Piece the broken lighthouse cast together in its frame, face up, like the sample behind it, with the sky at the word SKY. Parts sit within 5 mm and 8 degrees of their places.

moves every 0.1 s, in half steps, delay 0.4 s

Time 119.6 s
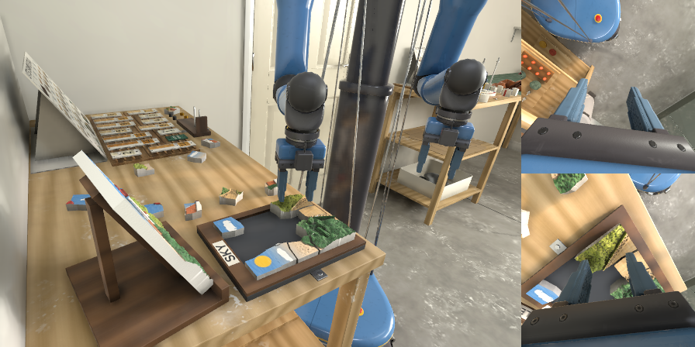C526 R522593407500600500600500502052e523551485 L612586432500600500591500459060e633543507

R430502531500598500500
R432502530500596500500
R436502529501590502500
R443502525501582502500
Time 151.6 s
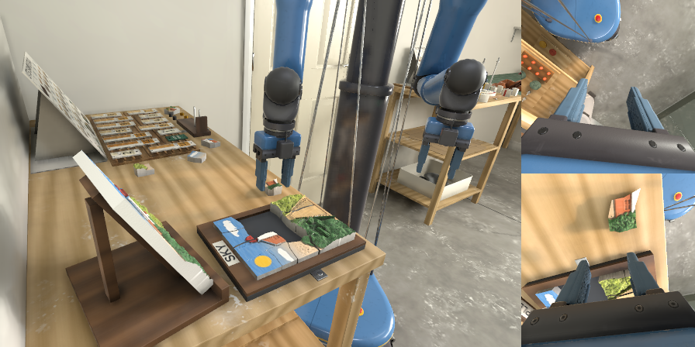C526 R512593423498600498591502541055e522553498 L612586432500600500591500459060e633543507

hold
hold
hold
R500514500
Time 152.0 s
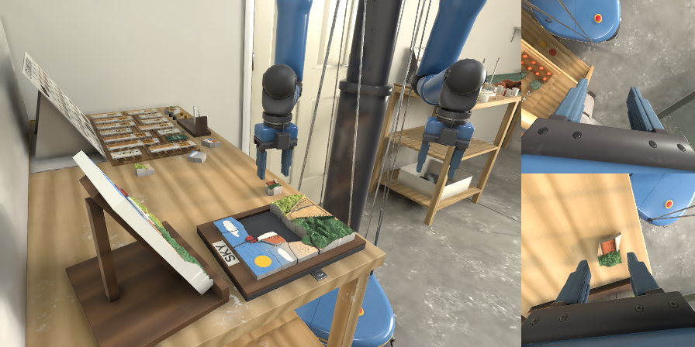C526 R512594436500600500593500536055e523554512 L612586432500600500591500459060e633543507

R500530500
R500534500
R502530499
R502522499
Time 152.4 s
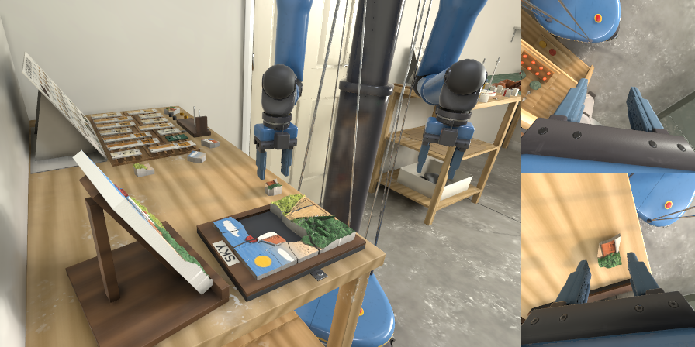C526 R512594436500600500593500536055e524554512 L612586432500600500591500459060e633543507

R500514500500500500460
R500506500498500501460
R501500502498500501460
hold
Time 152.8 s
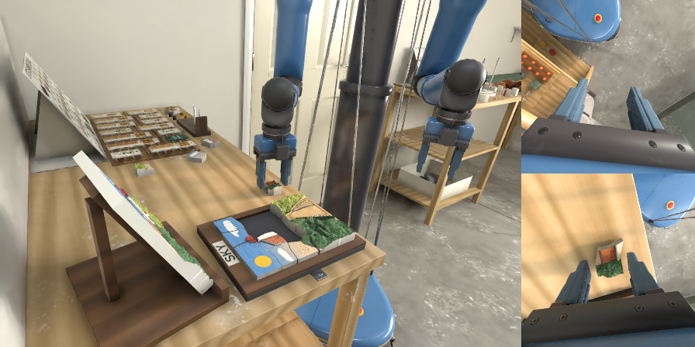C526 R513601436500600500593500536055e524554514 L612586432500600500591500459060e633543507

R500500500
R500500500502500499460
R500498500
R500482500
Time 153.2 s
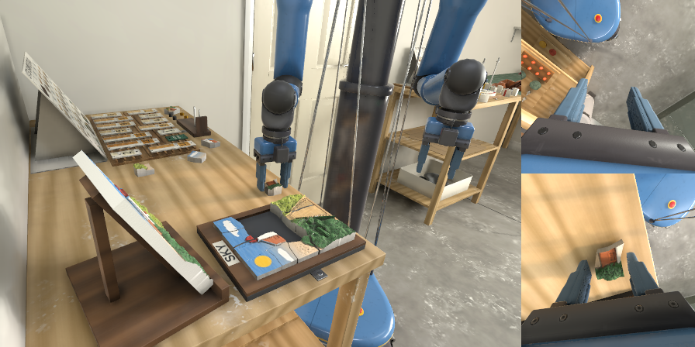C526 R513602436500600499593500536047e524554514 L612586432500600500591500459060e633543507

R501460496498496501500
R504442473498474501500
R508438447500450500500
R512460419502428499500
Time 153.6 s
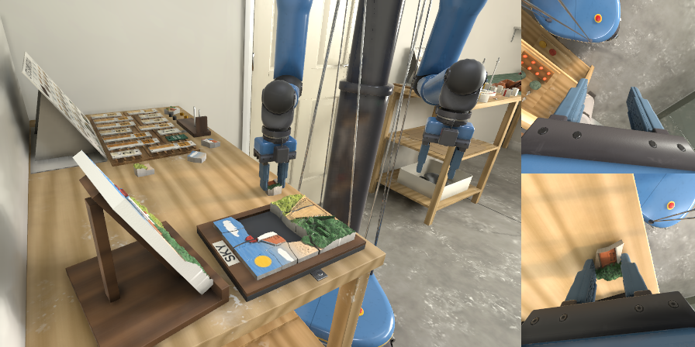C526 R513602436500600500593500536038e524554514 L612586432500600500591500459060e633543507

R514488401502410499500
R515500395500404500500
R515500395498402501500
R515500395498402501500
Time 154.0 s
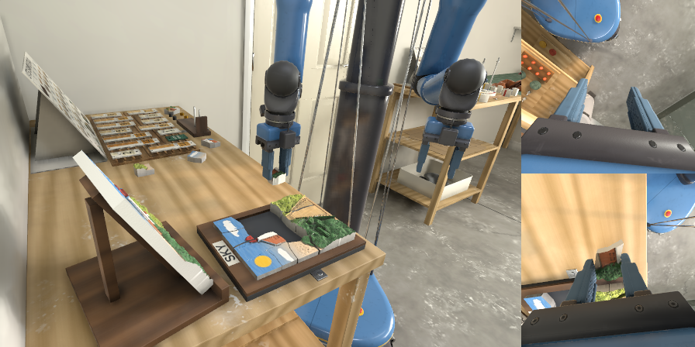C526 R514590428500600499580500560037e523554507 L612586432500600500591500459060e633543507

R515500396498404501500
R515500403497410499500
R512500414497420499500
R509500436498442501500
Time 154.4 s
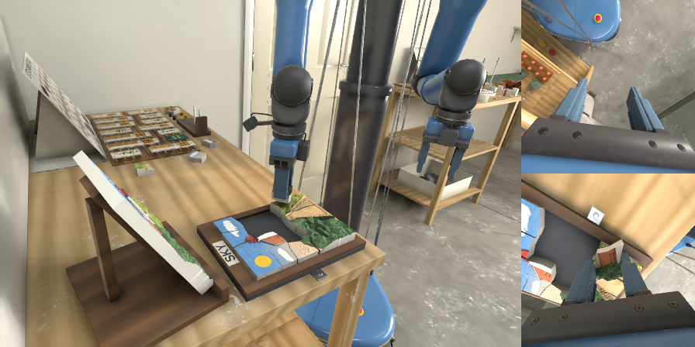C526 R517590405500600501520499598038e522551485 L612586432500600500591500459060e633543507

R506500460498464501500
R503500482498482501500
hold
hold
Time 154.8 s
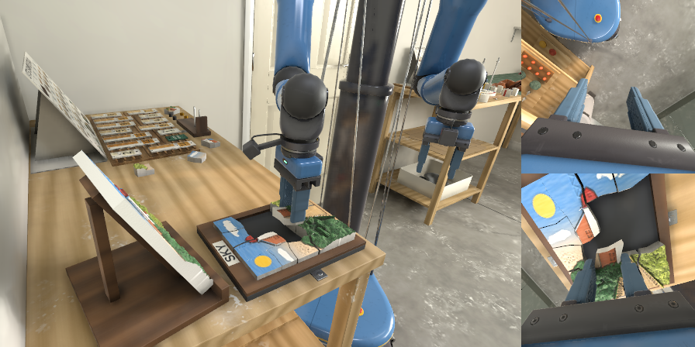C526 R520590385500600501457499590038e522543465 L612586432500600500591500459060e633543507

hold
R499506503494500496500
R497514503486500490500
R497516505479500486500
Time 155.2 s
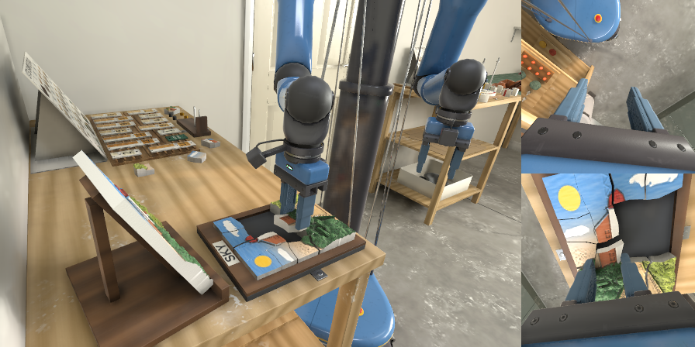C526 R521590381500600500447500585037e522540461 L612586432500600500591500459060e633543507

R497514505474500485500
R497514505477500486500
R497514505481500487500
R501514502489500493500
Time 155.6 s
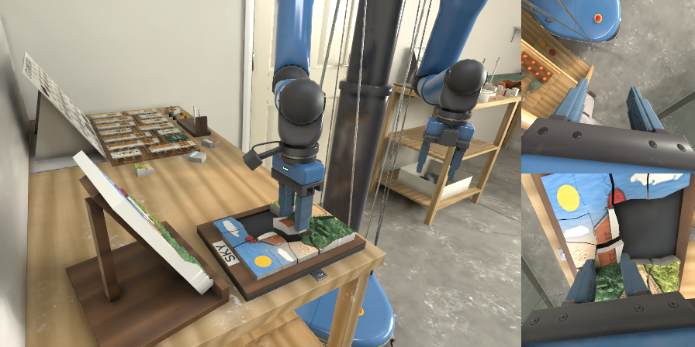C526 R521592381505600493447508584038e522542464 L612586432500600500591500459060e633543507

R500516500
R501512497
R501508497500500500500
R501502497
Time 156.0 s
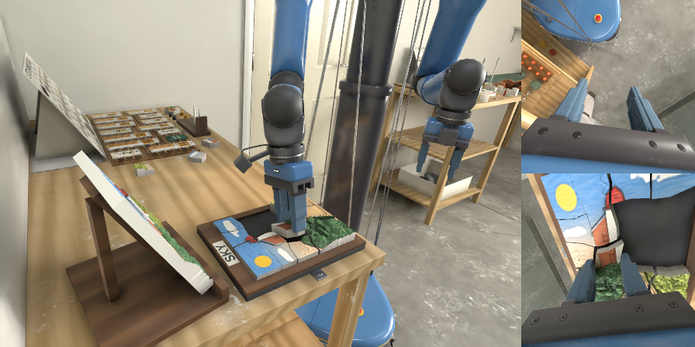C526 R520595383514596477449527582037e520547474 L612586432500600500591500459060e633543507

hold
hold
R500500500500500500510
R500500500500500500506
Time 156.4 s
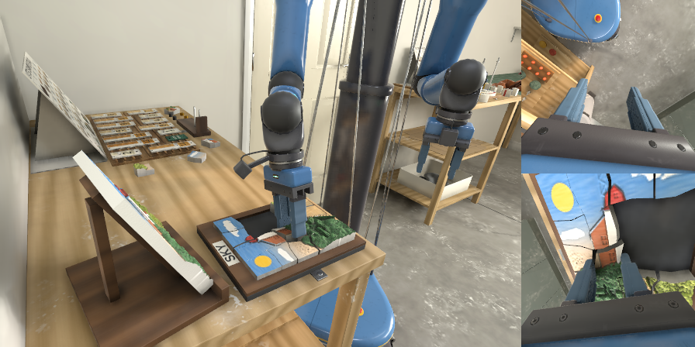C526 R520598382514596477449527581037e520547475 L612586432500600500591500459060e633543507

hold
hold
hold
hold
R503498495
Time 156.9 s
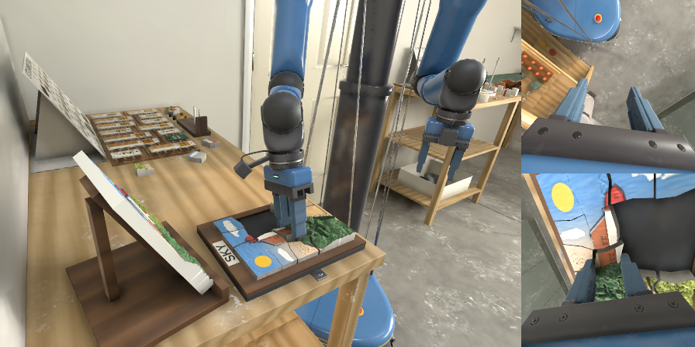C526 R520598382514596477449527581037e520547475 L612586432500600500591500459060e633543507

R507498489
R506498487
R504498492
hold
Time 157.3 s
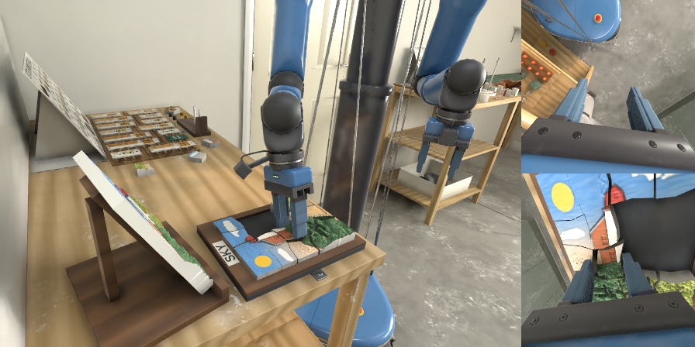C526 R520598382514596477449527581043e520547475 L612586432500600500591500459060e633543507

R499500504
R498500507
hold
hold
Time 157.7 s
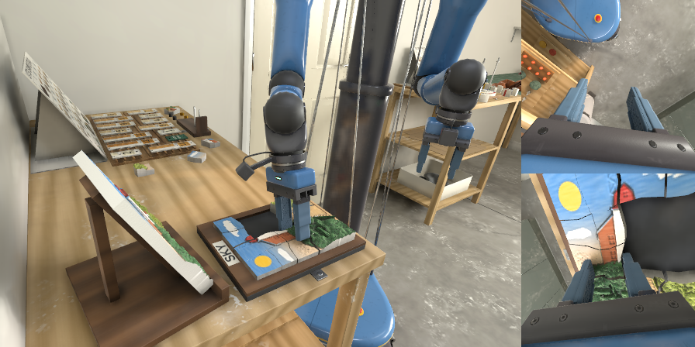C526 R521598380514596477449527581044e520546473 L612586432500600500591500459060e633543507

hold
R499482498
R495466504
R478462528504506505500
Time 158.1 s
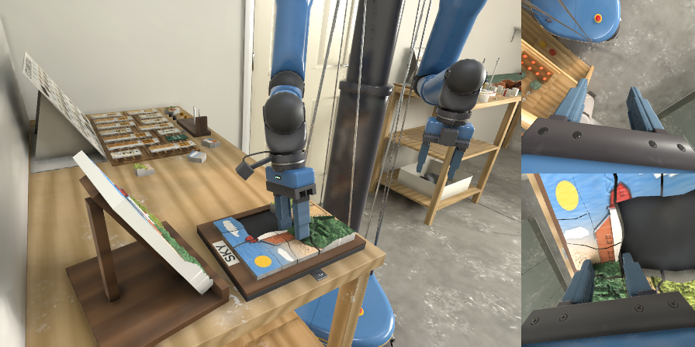C526 R521598381514596477449527581043e520547474 L612586432500600500591500459060e633543507

R457468556510512512521
R440480576512516517500
R431494587512520519500
R428500590513520521500
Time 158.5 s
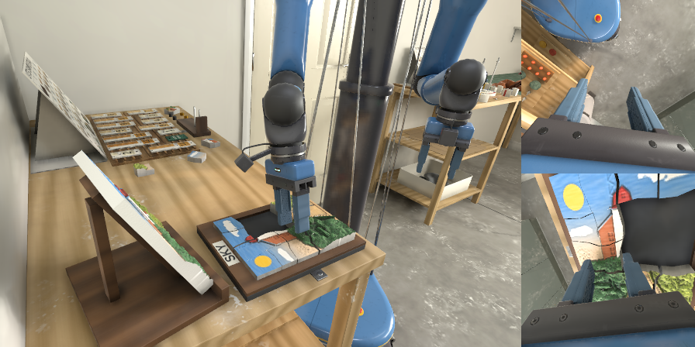C526 R520593382514596477449527582043e520547474 L612586432500600500591500459060e633543507

R430500590513520521500
R434502582512518519500
R443502571510516518500
R460500551507512515500
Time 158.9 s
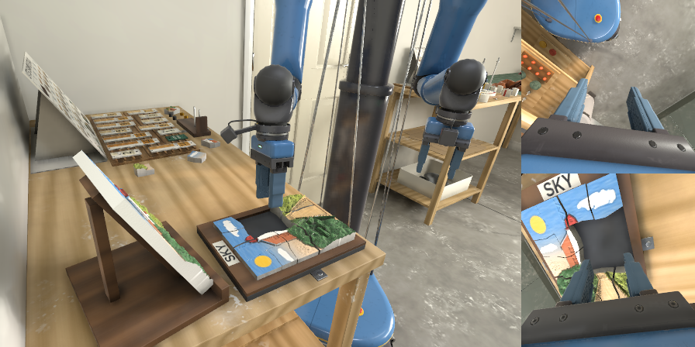C526 R507589398499599484458514590053e519550483 L612586432500600500591500459060e633543507

R475500533505508509500
R487500517
hold
hold
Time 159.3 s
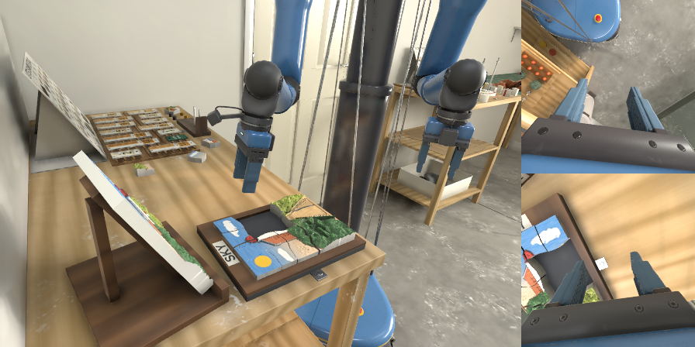C526 R494589415484598492469502595064e520553494 L612586432500600500591500459060e633543507

hold
B500500497
B500500488
R500500500 B501500475
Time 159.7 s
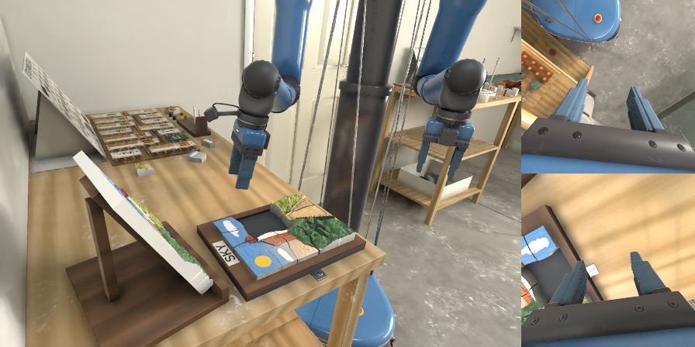C526 R491589418481598494471500596064e520553496 L612586432500600500591500459060e633543507

B501499462
B501499451
B501500441
B502500434
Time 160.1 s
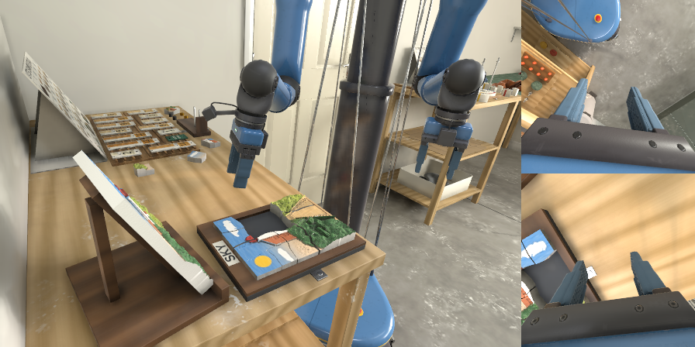C526 R489589420481598495473500596064e520553497 L610586431500600500590500457060e633543507

B502499429
B502499426
B501499426
B501499429
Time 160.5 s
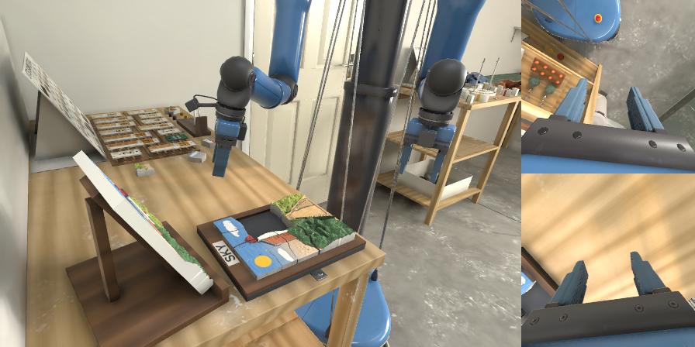C526 R476589435481598498489500599064e519553506 L597586427500600500582500443060e632543499

B501500434
B502500442
B501500451
B501500462
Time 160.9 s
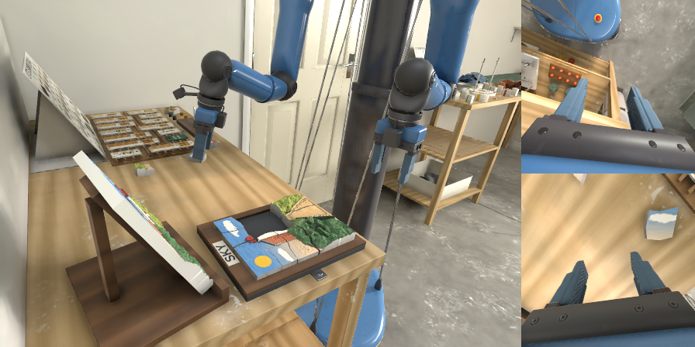C526 R462589460481598502511500599064e520553519 L579586425500600500567500426060e629543487

B500500475
B501499489
hold
hold
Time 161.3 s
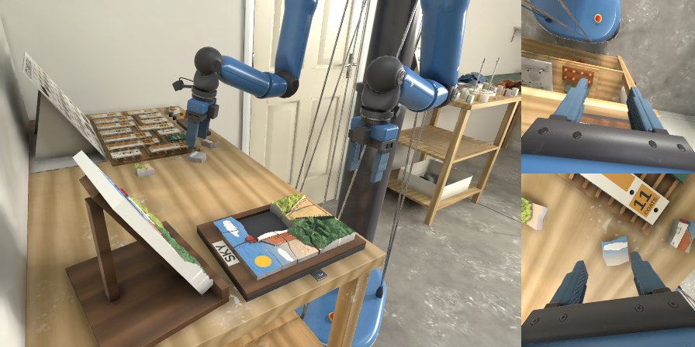C526 R456589480481598505528500596064e522553529 L565586426500600500554500416060e624543478

hold
R503512491500498500500
R505528484
R505542488
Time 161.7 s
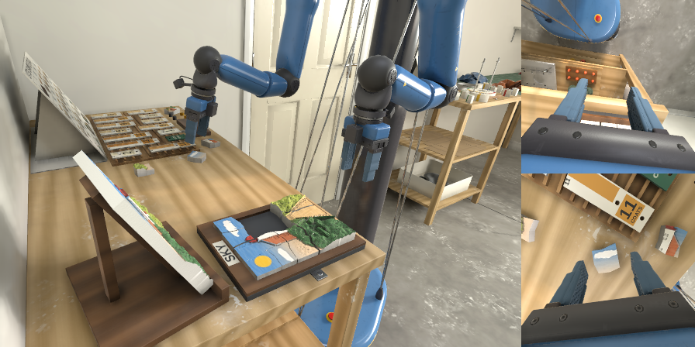C526 R455589484481598506531500595064e523553532 L562586426500600500551500414060e622543476

R501550497
R500542500
R500528500
R500516500
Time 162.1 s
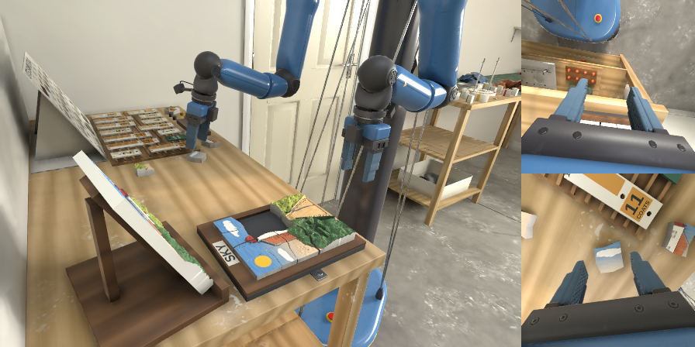C526 R455594481481598506530500595064e523553531 L562586426500600500551500414060e623543476

R501510502500500500460
R500504500500500500460
R500502500500500500460
R500500500500500500460
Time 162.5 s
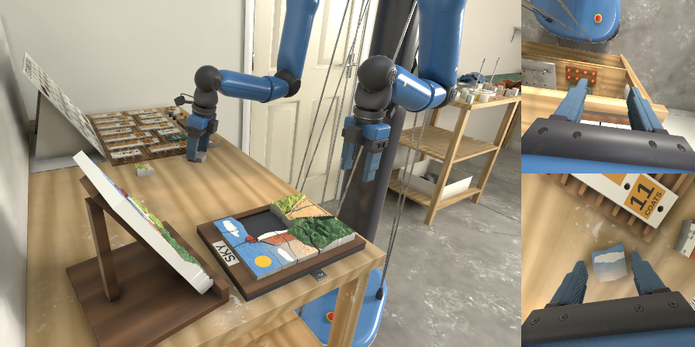C526 R455602481481598506530500595064e524553532 L562586426500600500551500414060e623543476

R500500500500500500460
R500500500500500500490
R500496500500500500490
R500480500500500500490
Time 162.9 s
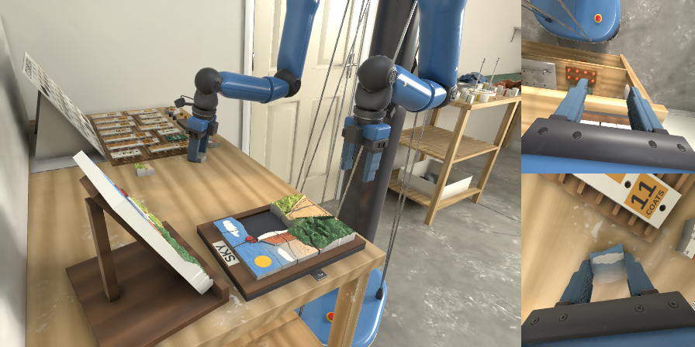C526 R455603481481598506530500595047e524553532 L562586426500600500551500414060e623543476

R503460495500498500500
R513444475500492500500
R525438448500486500500
R540458420501478497500
R549486403501472497500
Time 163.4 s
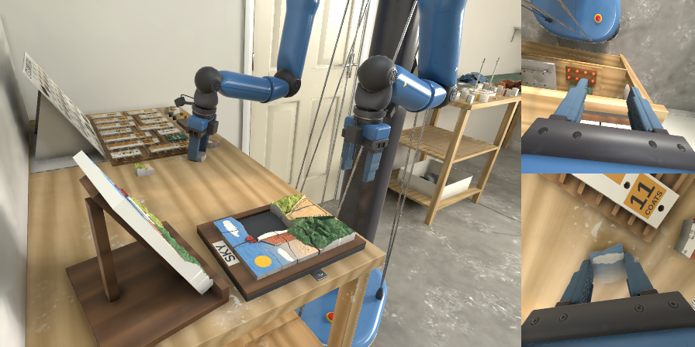C526 R455601481481598506530500595046e524553532 L562586426500600500551500414060e623543476

R551498396499470498500
R553500395497472499500
R553502395497472499500
R553502395499470498500
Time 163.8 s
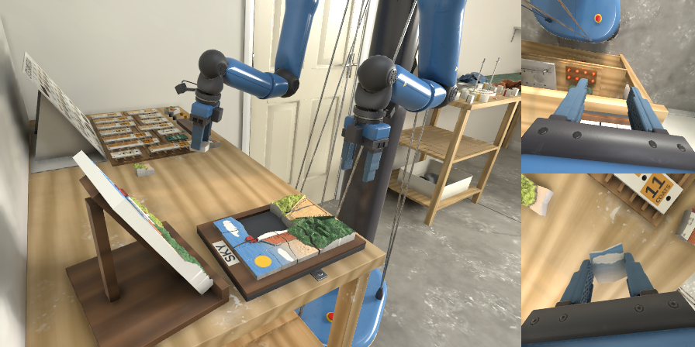C526 R461590471481598504520500598046e522552527 L562586426500600500551500414060e623543476

R553502395499470498500
R553500395497470499500
R552500393498470501500
R551502396498472501500
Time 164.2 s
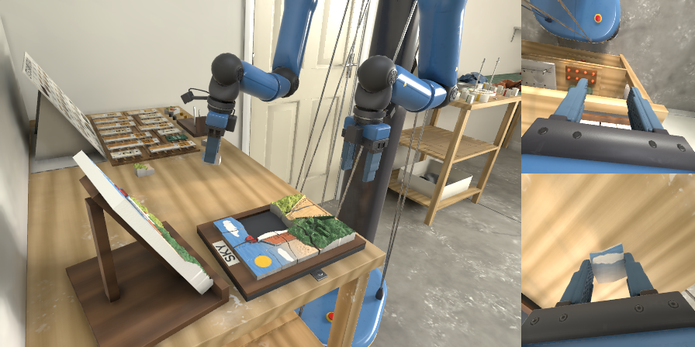C526 R472590448481598500498499600046e520550516 L562586426500600500551500414060e623543476

R553502395498472501500
R551500396498470501500
R549500403498472501500
R544500415498476501500
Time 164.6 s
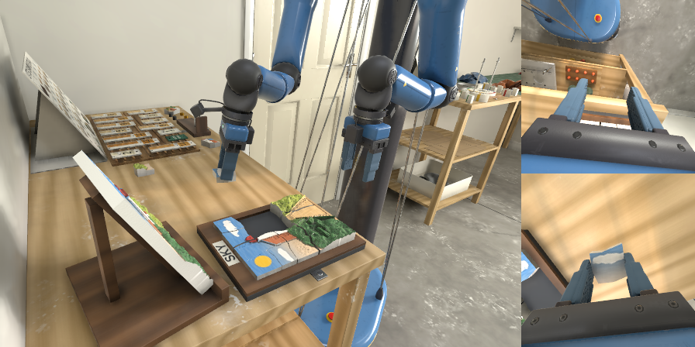C526 R484590425482598496475499597046e520544502 L562586426500600500551500414060e623543476

R530500438498482501500
R519500460497488499500
R508500480
hold
